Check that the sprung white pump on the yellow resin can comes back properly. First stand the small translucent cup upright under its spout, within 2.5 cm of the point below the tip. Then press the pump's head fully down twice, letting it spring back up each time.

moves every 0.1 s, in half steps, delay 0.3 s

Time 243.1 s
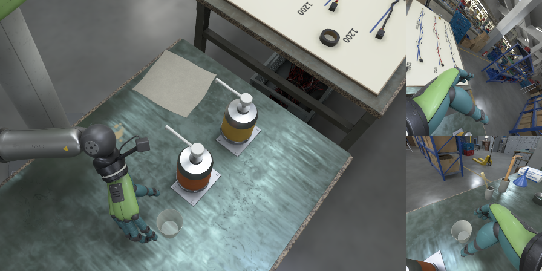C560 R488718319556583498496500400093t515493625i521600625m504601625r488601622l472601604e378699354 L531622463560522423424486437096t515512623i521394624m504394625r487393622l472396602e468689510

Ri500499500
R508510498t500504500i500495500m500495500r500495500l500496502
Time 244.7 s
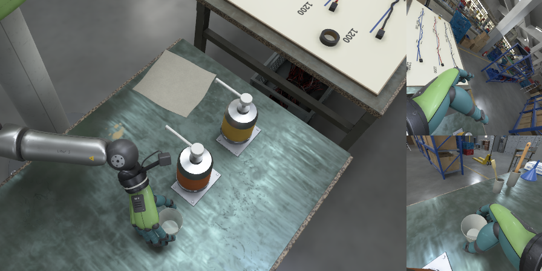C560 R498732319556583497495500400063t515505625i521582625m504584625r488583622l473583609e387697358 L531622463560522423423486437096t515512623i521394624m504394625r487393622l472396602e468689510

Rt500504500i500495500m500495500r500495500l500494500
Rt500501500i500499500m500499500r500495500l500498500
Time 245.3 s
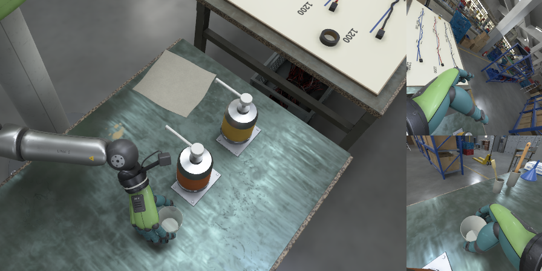C560 R498732319556583497495500400055t515507625i521576626m504577626r488574622l472574609e387697358 L531622463560522423423486437096t515512623i521394624m504394625r487393622l472396602e468689510

R502454508t500507500i500493499m500494499l500497500e503484474
R501466507t500508500r500499500
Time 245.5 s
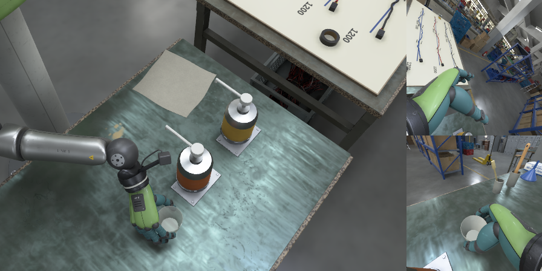C560 R498731319556583497495500400054t515509625i521577626m504578626r488573622l472574609e387697358 L531622463560522423423486437096t515512623i521394624m504394625r487393622l472396602e468689510

R503484504m500496499r500499500
hold
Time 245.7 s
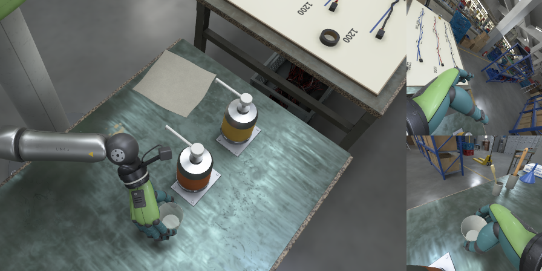C560 R499727320556583497495500400053t515509624i521576625m504578625r488572622l472573609e387696355 L531622463560522423423486437096t515512623i521394624m504394625r487393622l472396602e468689510

hold
R498500503
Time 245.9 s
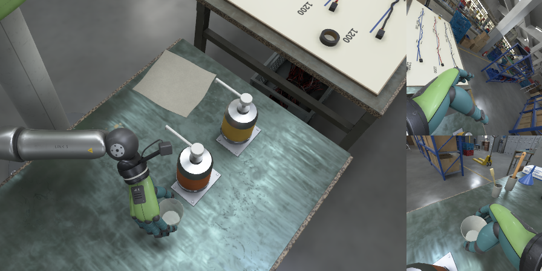C560 R499723321556583497495500400052t515508624i521575625m504576625r488571622l472571609e387695354 L531622463560522423423486437096t515512623i521394624m504394625r487393622l472396602e468689510

R487500523500498500500
R474502547500496500500
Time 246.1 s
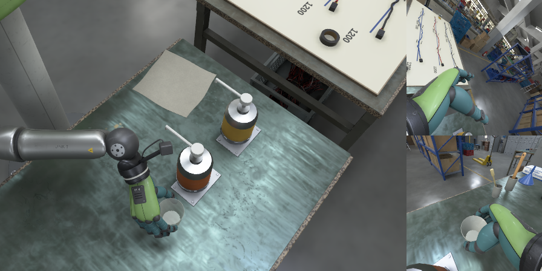C560 R499722320556583497495500400052t515508624i521575625m504576625r488571622l472571609e388695354 L531622463560522423423486437096t515512623i521394624m504394625r487393622l472396602e468689510

R462502568500494500500
R458502584500494500500
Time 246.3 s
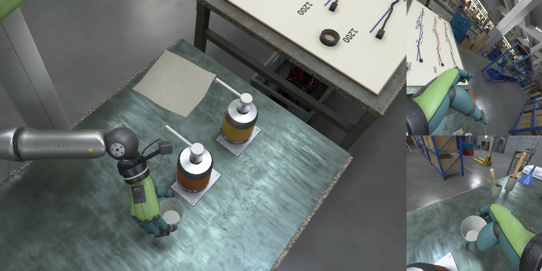C560 R499722321556583497495500400052t515508624i521575625m504576625r488571622l472571609e387695354 L531622463560522423423486437096t515512623i521394624m504394625r487393622l472396602e468689510

R458500591500494500500e461526522
R460500597500492500500
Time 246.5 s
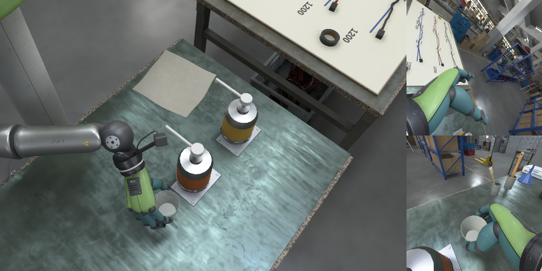C560 R495723327556583498497500400052t515508624i521575625m504576625r488571622l472571609e384697355 L531622463560522423423486437096t515512623i521394624m504394625r487393622l472396602e468689510

R468500599499492502500
R479500603502492501500e490512522
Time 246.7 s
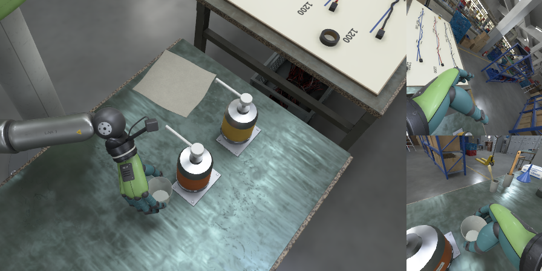C560 R491723334556583499499500400052t515508624i521575625m504576625r488571622l472571609e380700358 L531622463560522423423486437096t515512623i521394624m504394625r487393622l472396602e468689510

R493500604502490501500e506502510
R502504604500490500500e515504522
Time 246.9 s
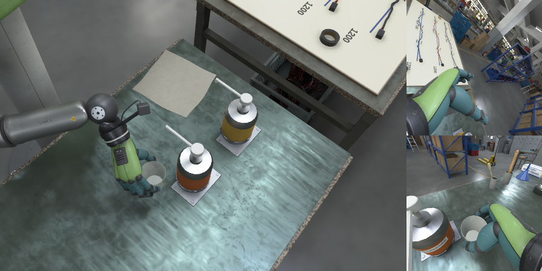C560 R486723348556583501502499400052t515508624i521575625m504576625r488571622l472571609e376703360 L531622463560522423423486437096t515512623i521394624m504394625r487393622l472396602e467689510

R515504605500490500500e524506539
R524504600500488500500e532504545
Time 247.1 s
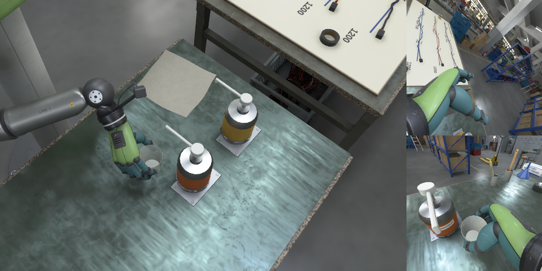C560 R484723359556583503505500400052t515508624i521575625m504576625r488571622l472571609e374705363 L531622463560522423423486437096t515512623i521394624m504394625r487393622l472396602e467689510

R536504596500488500500e542500548
R548504591502488501500e550494551
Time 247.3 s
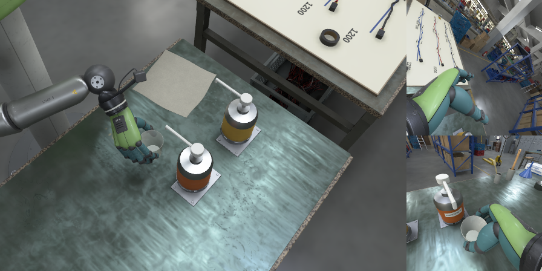C560 R485723371556583505509500400052t515508624i521575625m504576625r488571622l472571609e376705366 L531622463560522423423486437096t515512623i521394624m504394625r487393622l472396602e467689510

R562506585502488501500e562484546
R571510574500490500500e576468524
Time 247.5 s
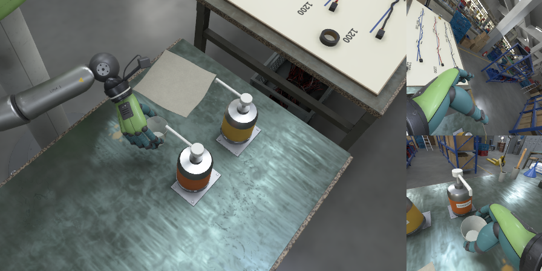C560 R488723381556583507513499401052t515508624i521575625m504576625r488571622l472571609e379706370 L531622463560522423424486437096t515512623i521394624m504394625r487393622l472396602e467689510

R580514565500492500500e589452504
R584518554500494500500e595440502
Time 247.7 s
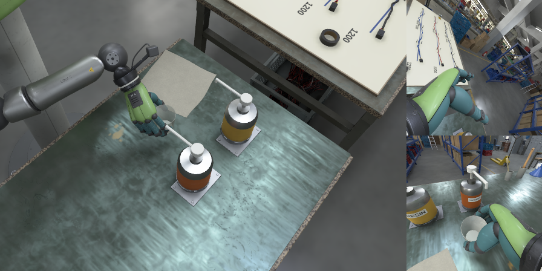C560 R492724389555583509517500401052t515508624i521575625m504576625r488571622l472571609e384705376 L531622463560522423424486437096t515512623i521394624m504394625r487393622l472396602e468689510

R586518543501494498500e593432506
R579516535e584430514
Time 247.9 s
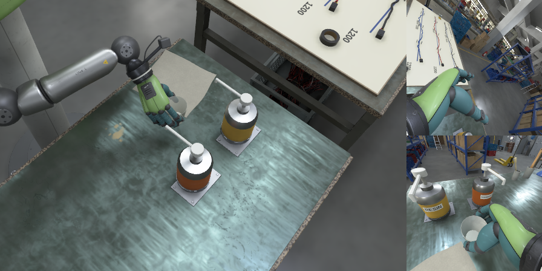C560 R502725399554583512521500402052t515508624i521575625m504576625r488571622l472571609e393702379 L531622463560522423424486437096t515512623i521394624m504394625r487393622l472396602e468689510

R564512524500496500500e567440519
R546508516e546456521
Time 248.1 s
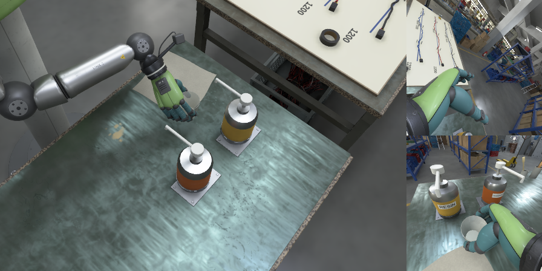C560 R511728405554583513523500403052t515508624i521575625m504576625r488571622l472571609e403695380 L531622463560522423424486437096t515512623i521394624m504394625r487393622l472396602e468689510

R524504506e524476511
hold
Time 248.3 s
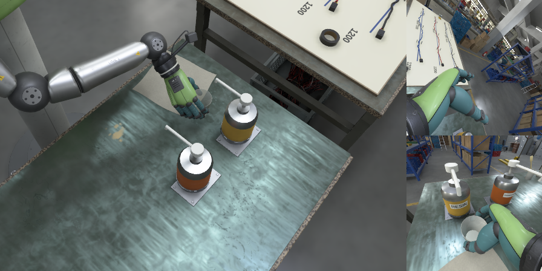C560 R519729409555583513524500403052t515508624i521575625m504576625r488571622l472571609e412688381 L531622463560522423424486437096t515512623i521394624m504394625r487393622l472396602e468689510

hold
hold
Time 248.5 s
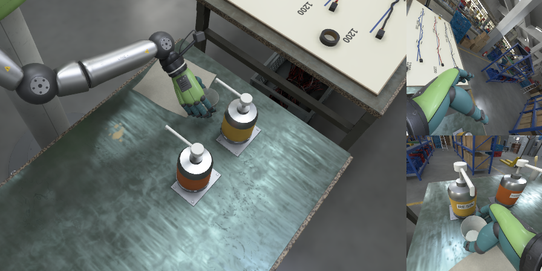C560 R524730411554583514525499403052t515508624i521575625m504576625r488571622l472571609e418683384 L531622463560522423424486437096t515512623i521394624m504394625r487393622l472396602e468689510

hold
hold
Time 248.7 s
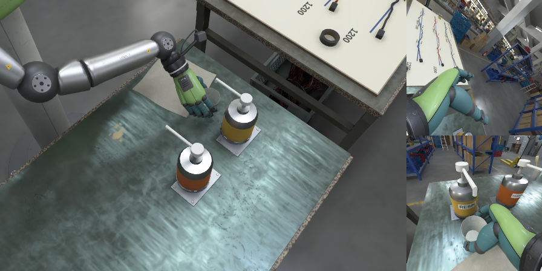C560 R524730411554583514526500403052t515508624i521575625m504576625r488571622l472571609e419682384 L531622463560522423424486437096t515512623i521394624m504394625r487393622l472396602e468689510

R500502500e505492496
R502506501e507490495
R501510498e506492497
R500510500e505494496
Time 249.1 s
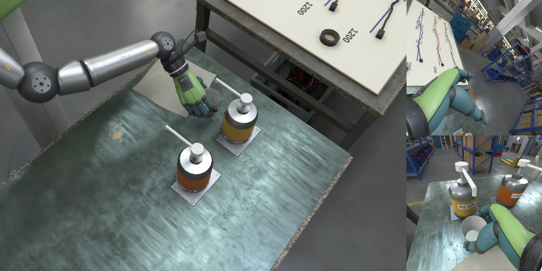C560 R524730411554583514526500403052t515508624i521575625m504576625r488571622l472571609e418682384 L531622463560522423423486437096t515512623i521394624m504394625r487393622l472396602e468689510

R500510500e505492496
R500512500e505492498
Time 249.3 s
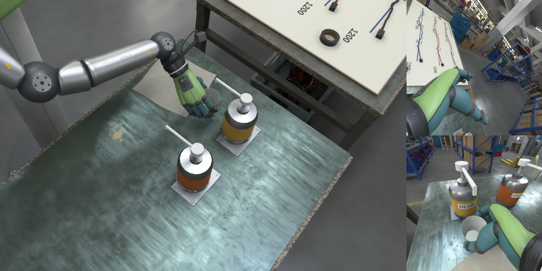C560 R524731411554583514526500403052t515508624i521575625m504576625r488571622l472571609e419681384 L531622463560522423423486437096t515512623i521394624m504394625r487393622l472396602e468689510

R500512500e505494498
R500498500e498502499
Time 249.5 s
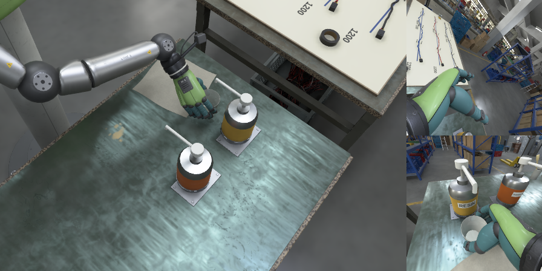C560 R524732411554583514526500403052t515508624i521575625m504576625r488571622l472571609e420680383 L531622463560522423423486437096t515512623i521394624m504394625r487393622l472396602e467689510

hold
hold
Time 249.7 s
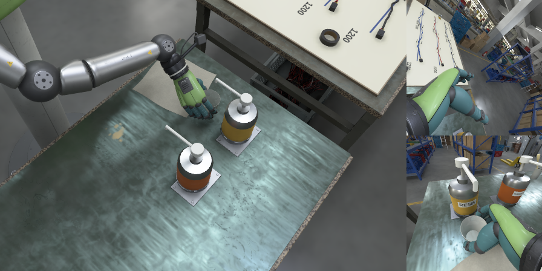C560 R524733411554583514526500403052t516508624i521575625m504576625r488571622l472571609e421679383 L531622463560522423423486437096t515512623i521394624m504394625r487393622l472396602e467689510

hold
R500500500i499496500r500498499
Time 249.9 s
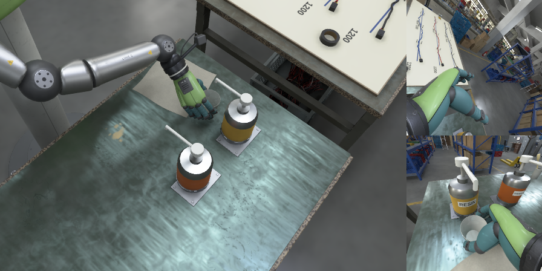C560 R524733411554583514526500403052t516508624i521575625m504576625r488571622l472571609e421679383 L531622463560522423423486437096t515512623i521394624m504394625r487393622l472396602e467689510

hold
Rt500506500i500497500m500498500r500499500
R498502499t500501500i500499500m500499500r500500501
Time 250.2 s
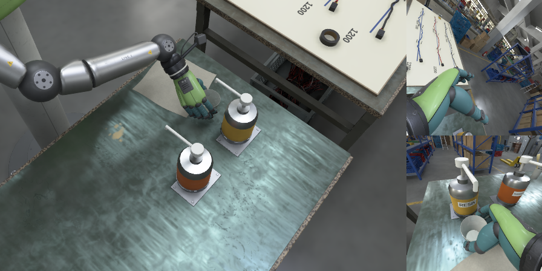C560 R524733411554583514526500403052t516508624i521575625m504576625r488571622l472571609e420679383 L531622463560522423423486437096t515512623i521394624m504394625r487393622l472396602e467689510

Rt500499500i501501500m500501500r500501500l500501500e503494495
Rt500498500i500501500m500501500r500502500l500502500
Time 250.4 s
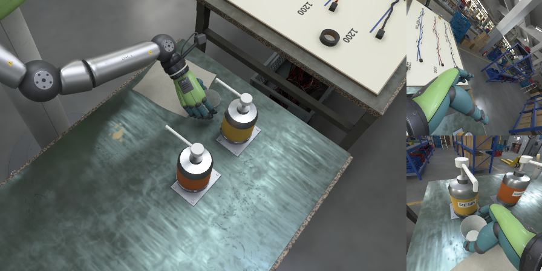C560 R524733411554583514526500403052t516508624i521575626m504576625r487570622l472571609e420679383 L531622463560522423423486437096t515512623i521394624m504394625r487393622l472396602e468689510

Rt500498500i500502500m500502500r500503500l500503500
Rt500498500i500503500m500503500r500504500l500503500
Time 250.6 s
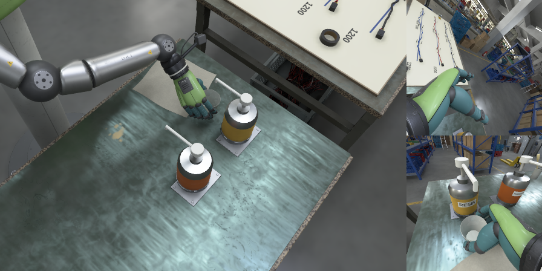C560 R524733411554583514526500403053t516508624i521575626m504576625r487571622l472571609e420679383 L531622463560522423423486437096t515512623i521394624m504394625r487393622l472396602e468689510

R498498499t500495500i500510500m500510500r500509500l500509500
R490490497498498499500t500493500i500513500m500512500r500514500l501515500e498496478
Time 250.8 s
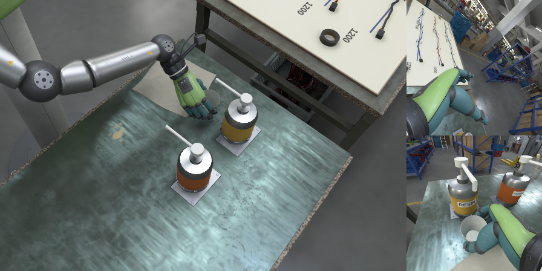C560 R524733411554583514526500403055t516507624i521576626m504577625r487571622l472572609e421678382 L531622463560522423423486437096t515512623i521394624m504394625r487393622l472396602e468689510

R481482494t500496500r500515500l501514500e496496466
R478478495497496498500t499500500
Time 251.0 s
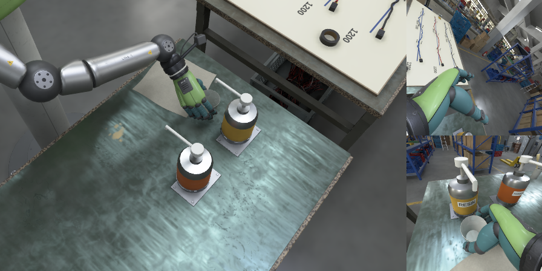C560 R524733411554583514526500403057t516506624i521577626m504578625r487574622l472574609e421678382 L531622463560522423423486437096t515512623i521394624m504394625r487393622l472396602e468689510

R479478493496496500500l500503499
R480476491496496500500t500502500l499503499
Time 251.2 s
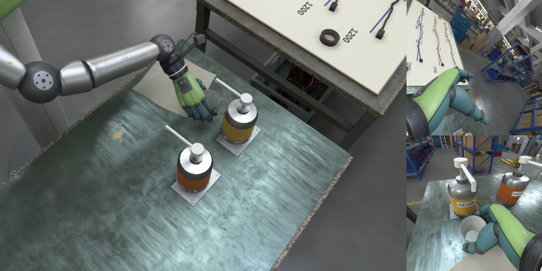C560 R523732410554583514526499403065t516503624i521582626m504584625r487578622l472579609e421678381 L531622463560522423423486437096t515512623i521394624m504394625r487393622l472396602e467689510

R483472490496496500500t500501500
R481466485494494499500
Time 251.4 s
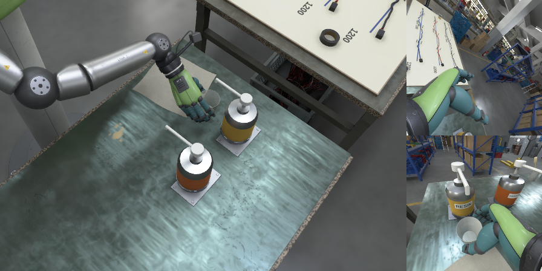C560 R520730410555583514527498404074t515501624i521590626m504590625r487589622l473590609e420678377 L531622463560522423423486437096t515512623i521394624m504394625r487393622l472396602e468689510

R482460474494492499500
R493450455492492498500e493478443
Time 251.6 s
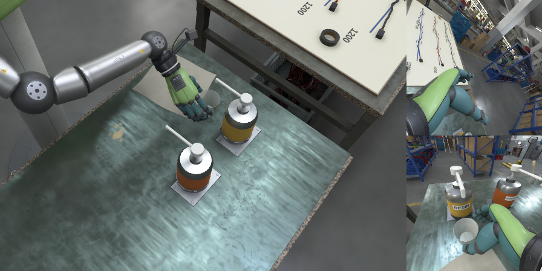C560 R518727409554583513529496404073t515502624i521590626m504590625r487591622l473591608e419678373 L531622463560522423423486437096t515512623i521394624m504394625r487393622l472396602e467689510

R505438441490490497500e497466439
R520430440489488499500e501460445
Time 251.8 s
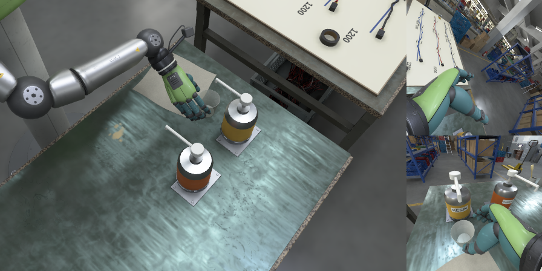C560 R516723407554583512530494405073t515502624i521590626m504590625r487591622l472593608e418678370 L531622463560522423423486437096t515512623i521394624m504394625r487393622l472396602e467689510

R532426447488488498500e508456461
R545418465488488498500e519450478
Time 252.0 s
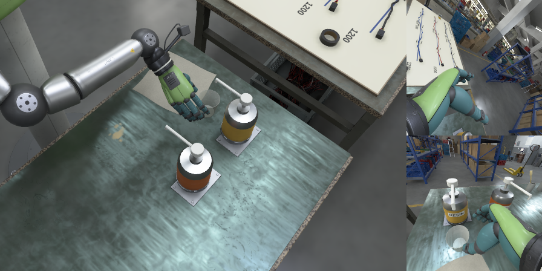C560 R515718402555583511533491406073t515502624i521590626m504590625r487591622l472593608e417676363 L531622463559522423423486437096t515512623i521394624m504394625r487393622l472396602e467689510

R552416481488490498500e528448495
R560418495489490496500e535448511
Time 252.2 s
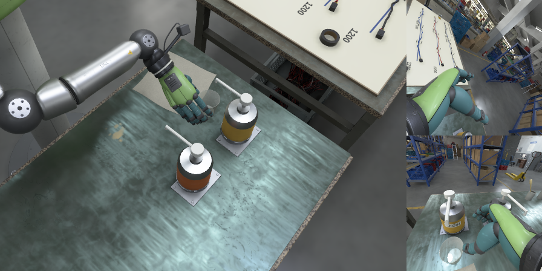C560 R517711396555583510537487408073t515502624i521590626m504590625r487591622l472593608e416672357 L531622463559522423423486437096t515512623i521394624m504394625r487393622l472396602e467689510

R567432503489488496500
R573450509488488498500e540450536
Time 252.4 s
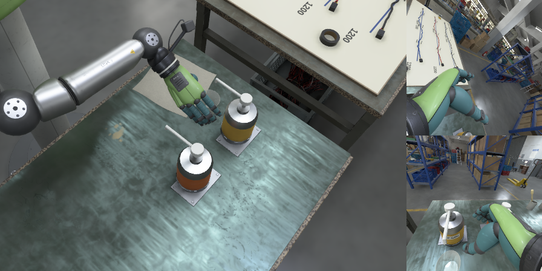C560 R521702391555583509541482411073t515502624i521590626m504590625r487591622l472593608e418666354 L531622463560522423423486437096t515512623i521394624m504394625r487393622l472396602e467689510

R571472512488490498500e539448540
R555498512490492497500e529468539
